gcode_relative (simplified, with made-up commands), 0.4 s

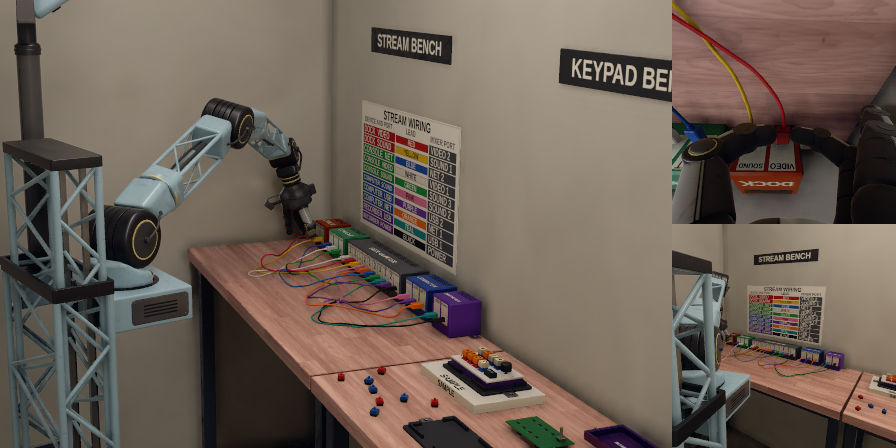R 890 469 44, 29 -7 -95, 27 96 2, 15, tips 0 -21 158, 30 106 171, 0 18 160, -30 95 176. Base. Camera -898 -2158 818, 57 79 -23, 81 -58 1

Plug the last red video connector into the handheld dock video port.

G91 G1 X-4.0 Y2.4 Z0.1 A0.7 B2.1 C1.2 S18.4
M100 (thumb) 0.0 -1.4 -0.1
M100 (index) 0.0 1.0 -1.0
M100 (ring) 0.0 2.2 -1.1
